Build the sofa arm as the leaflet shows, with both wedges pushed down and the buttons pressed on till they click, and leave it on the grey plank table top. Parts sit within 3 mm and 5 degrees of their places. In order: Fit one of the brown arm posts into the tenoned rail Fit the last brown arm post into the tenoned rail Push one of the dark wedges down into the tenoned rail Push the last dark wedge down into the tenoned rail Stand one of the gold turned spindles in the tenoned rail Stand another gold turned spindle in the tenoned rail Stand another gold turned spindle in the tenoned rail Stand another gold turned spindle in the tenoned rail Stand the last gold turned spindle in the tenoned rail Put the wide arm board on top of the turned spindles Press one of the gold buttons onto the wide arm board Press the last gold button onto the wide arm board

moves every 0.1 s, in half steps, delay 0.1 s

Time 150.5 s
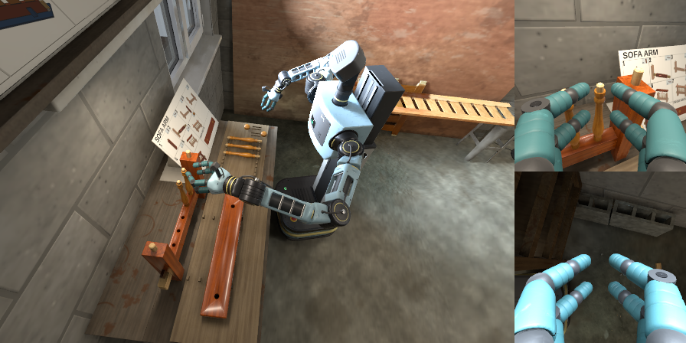C553 R526749571456589493485500599019t518482631i519518631m481517631r481483631e622675584 L456665376415526545545496589022t519519631i519481631m481480631r481520631e572684349

L551498625484492441500
L550504629484490443500
L548508629482490443500
L546510627482490443500
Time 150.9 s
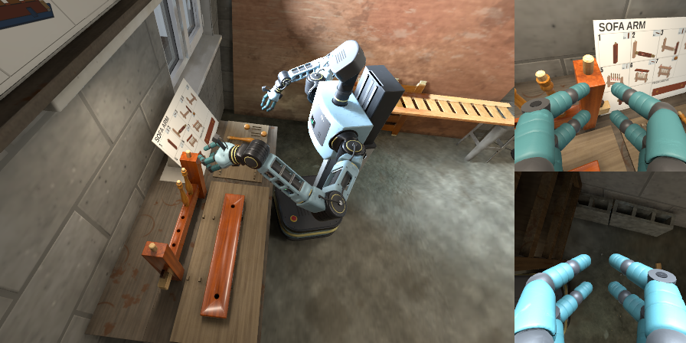C553 R526749571456590493485500599019t518482631i519518631m481517631r481483631e622675584 L465666399428559537538489592022t519519631i519481631m481480631r481520631e564673353

L545514625482490441500
L546520627482490443500
L546528627480490445500
L546536627480490447500
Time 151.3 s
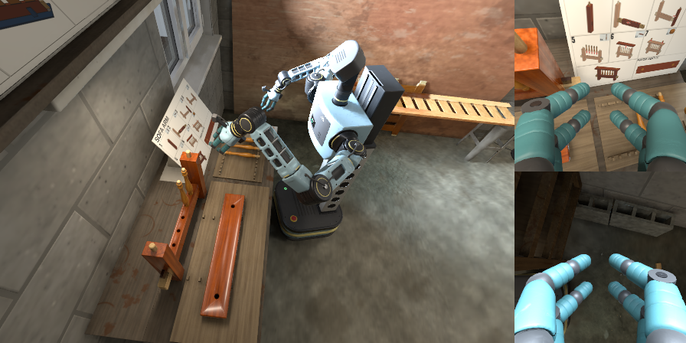C553 R526749571456590493485500599019t518482631i519518631m481517631r481483631e622675584 L472670419449582526529488595022t519519631i519481631m481480631r481520631e551665365

L543550623480490449500
L541564617480490451500
L536582606480490453500
L533596594481490457500
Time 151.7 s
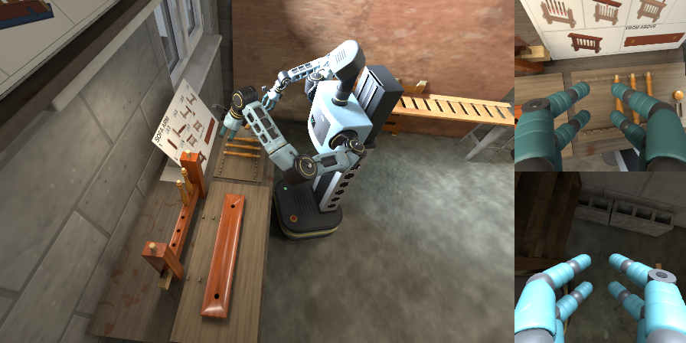C553 R526749571456590493485500599019t518482631i519518631m481517631r481483631e622675584 L479679438473595514521492597022t519519631i519481631m481480631r481520631e541661381

L528610578483490461500
L523618562485492467500
L517620545488494473500
L512614531491496481500
